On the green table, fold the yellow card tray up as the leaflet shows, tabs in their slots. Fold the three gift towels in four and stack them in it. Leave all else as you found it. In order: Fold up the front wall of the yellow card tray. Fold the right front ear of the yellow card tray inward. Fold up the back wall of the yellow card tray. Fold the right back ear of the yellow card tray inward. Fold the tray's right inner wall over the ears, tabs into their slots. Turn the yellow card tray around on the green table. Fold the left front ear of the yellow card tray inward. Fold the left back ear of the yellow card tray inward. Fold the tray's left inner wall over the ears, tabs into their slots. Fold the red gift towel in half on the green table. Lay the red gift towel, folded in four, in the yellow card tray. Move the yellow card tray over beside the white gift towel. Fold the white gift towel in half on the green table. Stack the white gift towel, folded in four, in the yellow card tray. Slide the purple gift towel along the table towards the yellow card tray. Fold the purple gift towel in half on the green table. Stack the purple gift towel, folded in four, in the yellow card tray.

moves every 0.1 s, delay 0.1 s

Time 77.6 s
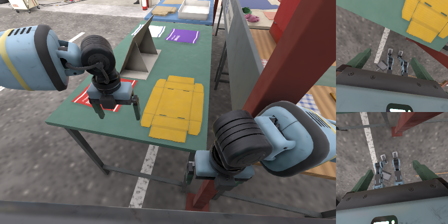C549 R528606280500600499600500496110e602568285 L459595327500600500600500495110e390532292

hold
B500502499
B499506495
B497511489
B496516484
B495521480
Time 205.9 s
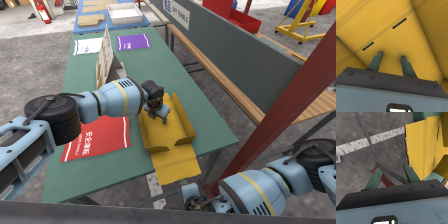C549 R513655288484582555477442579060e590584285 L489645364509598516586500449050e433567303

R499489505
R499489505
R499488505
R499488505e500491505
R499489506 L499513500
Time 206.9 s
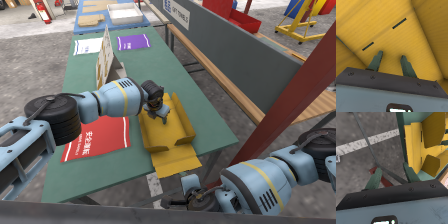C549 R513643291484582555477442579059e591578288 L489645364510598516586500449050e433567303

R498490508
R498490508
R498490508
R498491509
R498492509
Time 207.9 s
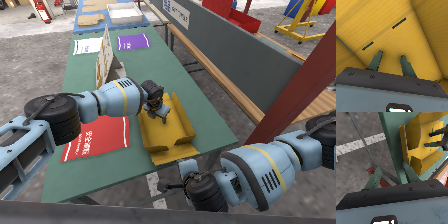C549 R511633298484582555477442579060e591570292 L489645364510598516586500449050e433567303

R498496508
hold
hold
hold
R499499505
R498497509
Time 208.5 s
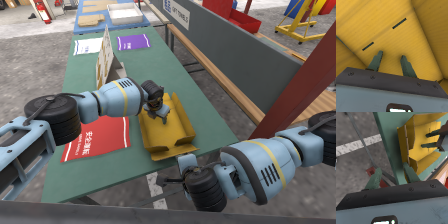C549 R510630301484582556478442579060e590568292 L489645364510598516586500449050e433567303

R497495512
R497495512
R498496512
R498497512
R498497512
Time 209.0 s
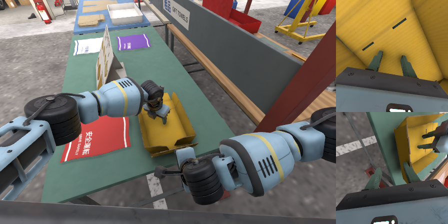C549 R509628305484582555477442578060e590565293 L489645364510598516586500449050e433567303

R497497512
R497497512
R497498512
R497498512
R497498512499499500500
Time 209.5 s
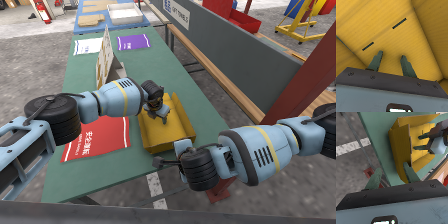C549 R507626311484582555478442579060e590563294 L489645364510598516586500449050e433567303

R497498513
R497498512500500500500
R497498512e496494503
R497498512
R497499513
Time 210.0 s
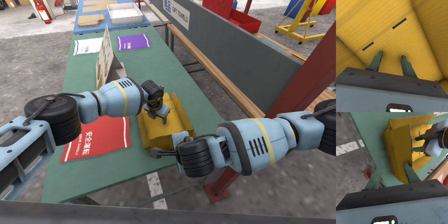C549 R505624316484582555477443579060e589561295 L489645364510598516586500449050e432567303

R497501512
R497502512
R497503512
R497505512
R497506512500500500503
